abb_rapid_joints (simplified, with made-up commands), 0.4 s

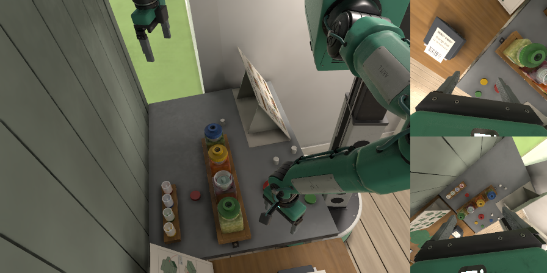R joints 120 -13 -110 57 129 -85 75, 588 191 615, 1 0 -100, -20 -98 0, 110. L joints 15 106 -72 128 60 -37 -94, 233 522 229, 1 1 -100, 71 -71 0, 88. Torso joints 890. Base. Camera 304 912 1062, 18 -63 -75, -98 -12 -13
T_ROB_R: MoveAbsJ [120.5,-13.2,-109.9,57.3,129.0,-85.5,75.2], v10, fine, tool0;
T_ROB_R: g_MoveTo 110.0;
T_ROB_L: MoveAbsJ [14.5,106.0,-71.8,128.2,59.8,-37.0,-93.6], v10, fine, tool0;
T_ROB_L: g_MoveTo 88.2;
Set_torso [890.3];
Set_base [0.0,0.0,0.0];

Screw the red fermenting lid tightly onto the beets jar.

T_ROB_R: MoveAbsJ [119.5,-13.3,-110.3,55.7,128.8,-85.9,74.0], v200, fine, tool0;
T_ROB_L: MoveAbsJ [14.6,105.1,-70.4,127.7,61.7,-38.6,-94.8], v300, fine, tool0;
Set_base [-38.9,0.2,5.7];
